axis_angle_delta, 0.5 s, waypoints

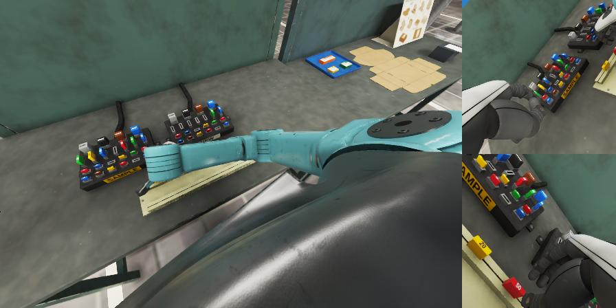R 424 -59 63, 0 -17 -99, 99 -11 2, 19, tips 15 30 124, 24 63 125, 6 64 125. L 364 303 238, 0 0 -100, -91 42 0, 0, tips 33 -78 95, 29 -110 121, 6 -40 64. Base. Camera 110 -42 528, 43 -33 -84, -61 -80 0

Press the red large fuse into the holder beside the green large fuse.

right position: -0.2 0.3 -0.1; rotation: -0.15 -0.04 -0.99 2.0; gripper: 1.9; thumb: -0.1 0.0 0.0; index: 0.0 0.0 0.0; middle: 0.0 0.0 0.0
left position: 0.0 0.0 0.0; thumb: 0.0 0.0 0.0; index: 0.0 0.1 0.0; middle: 0.0 0.0 0.0
